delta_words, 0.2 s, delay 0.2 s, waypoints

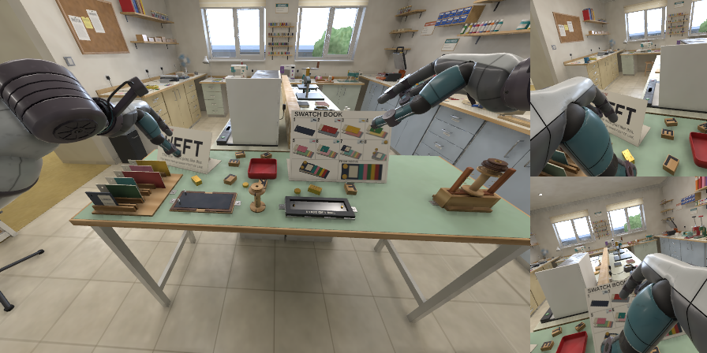R 252 102 386, -57 64 52, 46 -28 85, 49, tips 22 11 153, 22 105 154, 8 55 93. L -266 210 461, 30 84 45, 50 26 -82, 49, tips 22 -10 153, 22 -105 154, 8 -55 93. Camera 476, 0 59 81, 100 0 0

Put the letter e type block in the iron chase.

R left 53 down 24 away 42 tipaway 8 ccw 10 tipright 12 close 1t500500500i500500500m500500500 L left 25 down 48 away 23 cw 10 tipleft 14 close 1t500501500i499500500m500500500
